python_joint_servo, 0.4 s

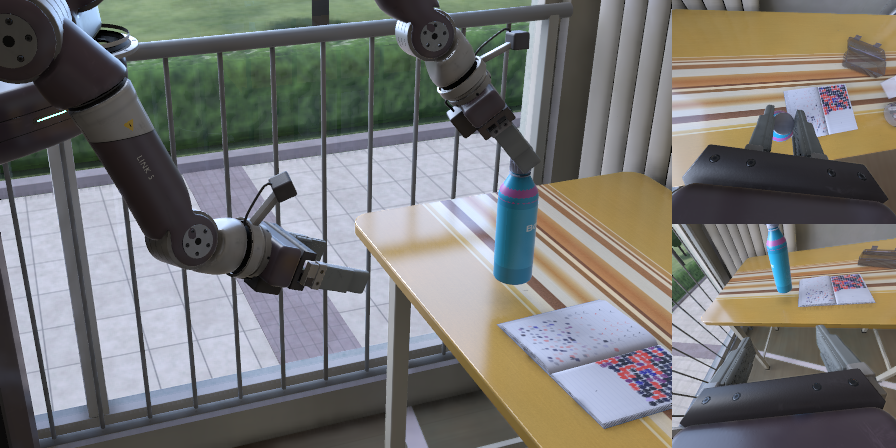R joints -46 55 62 40 -37 -44 -165, 392 290 151, 25 86 -44, 96 -28 0, 86. L joints 42 35 47 65 -165 7 -13, 484 578 233, 45 45 -77, 71 -71 0, 28. Torso joints 794. Camera 1047 -470 720, -58 68 -45, 76 65 0
right.servo_j([-0.804, 0.964, 1.075, 0.696, -0.644, -0.774, -2.881])
right.gripper.move(0.086)
left.servo_j([0.730, 0.612, 0.818, 1.135, -2.878, 0.122, -0.219])
left.gripper.move(0.028)
torso.move(0.794)

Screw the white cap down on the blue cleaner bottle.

right.servo_j([-0.803, 0.967, 1.073, 0.693, -0.646, -0.774, -2.880])
left.servo_j([0.765, 0.609, 1.279, 0.487, -2.814, -0.069, -0.353])
left.gripper.move(0.000)
torso.move(0.795)
